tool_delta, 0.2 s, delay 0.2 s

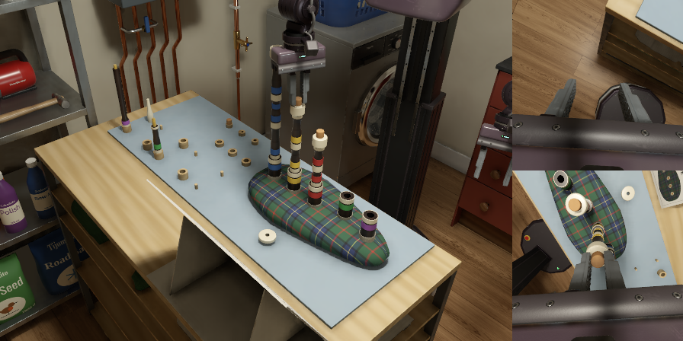R 93 566 1027, 3 100 -9, -95 0 -32, 16. L 573 762 983, -16 94 -30, -89 0 47, 56. Base. Camera 903, 0 60 80, 100 0 0

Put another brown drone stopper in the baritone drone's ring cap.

R499499501500500500540 B500500500
